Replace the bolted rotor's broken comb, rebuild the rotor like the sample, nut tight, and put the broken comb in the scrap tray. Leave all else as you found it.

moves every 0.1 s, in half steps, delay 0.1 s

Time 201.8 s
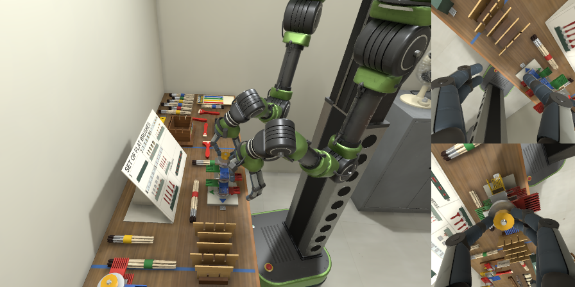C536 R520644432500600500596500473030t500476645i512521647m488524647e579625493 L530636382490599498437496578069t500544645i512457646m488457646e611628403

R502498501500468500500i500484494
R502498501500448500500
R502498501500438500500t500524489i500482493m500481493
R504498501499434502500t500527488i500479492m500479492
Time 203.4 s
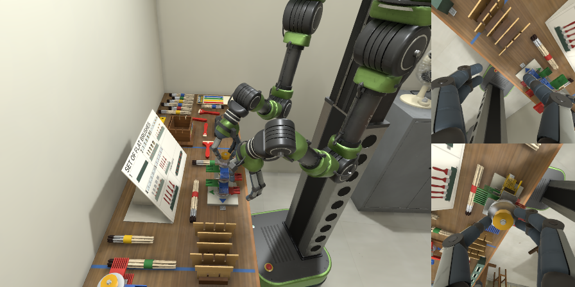C536 R520644432500600500587500549041t500470645i512528646m488529646e582627502 L530636382490599498437496578069t500544645i512457646m488457646e611628403

hold
R513500485i500501500
R529500457
R518498447
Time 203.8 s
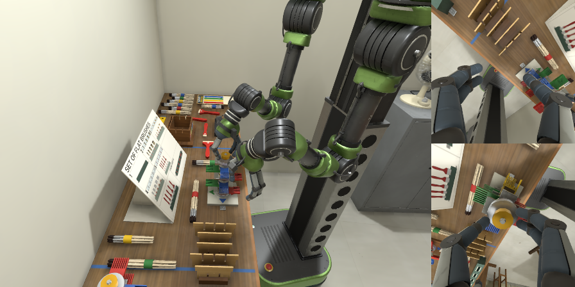C536 R521644431500600500587500549045t500468645i512530646m488530646e582627501 L530636382490599498437496578069t500544645i512457646m488457646e611628403

R477498464
R445498503
R435500545
R455498576
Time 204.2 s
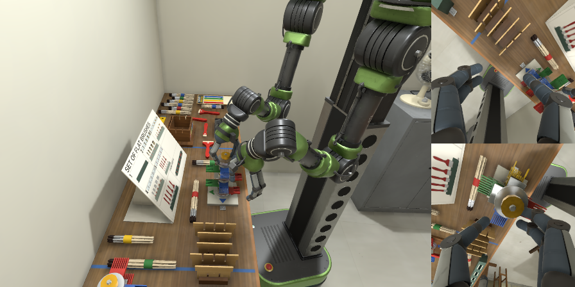C536 R518644426501600500587499549050t500468645i512541647m488530646e579626497 L530636382490599498437496578069t500544645i512457646m488457646e611628403

R488498590i500484499
R522498580i500485498m500489499
R561500547i500496500m500488499
R579500500i500501500m500497500
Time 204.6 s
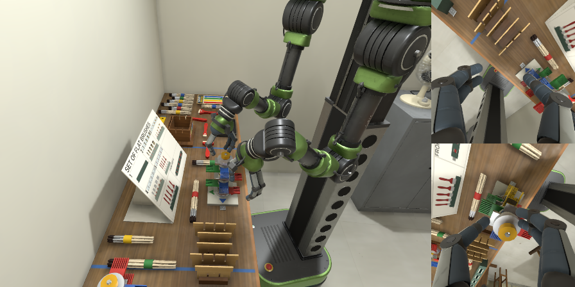C536 R516644439500600500587500549045t500468645i512528646m488532647e582627503 L530636382490599498437496578069t500544645i512457646m488457646e610628403

R578498456
R549498427
R519500408m500501500
R483500424t500517499
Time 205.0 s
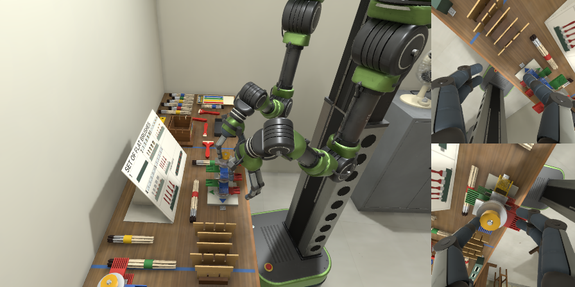C536 R525644433500600500588500548057t500457646i512530646m488530647e586628505 L529636383490600497437496578069t500544645i512457646m488457646e610628403

R443496458t500511499
R424498503t500503500
R425498549t500499500
R452500578
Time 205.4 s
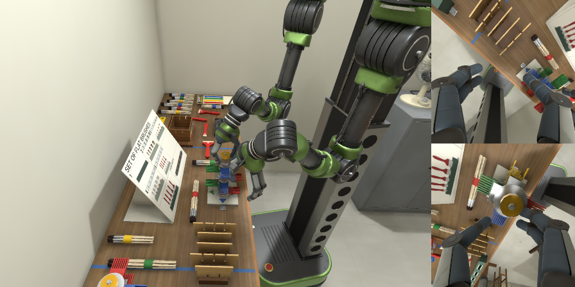C536 R518643426501600500587499549048t500470645i512540647m488530647e580626496 L531636382490599498437495578069t500544645i512457646m488457646e611628403

R488500590i500485499
R524500576i500487499m500488499
R562500545i500496500m500489499
R579498500i500500501m500497499
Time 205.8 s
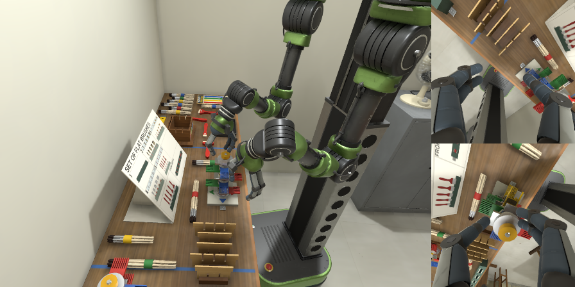C536 R516644439500600500587500549045t500469645i512529646m488531647e582627503 L530636382490600498437496578069t500544645i512457646m488457646e610628403

R577496458i500502500
R548498429m500501500
R519500408
R483500424t500517499
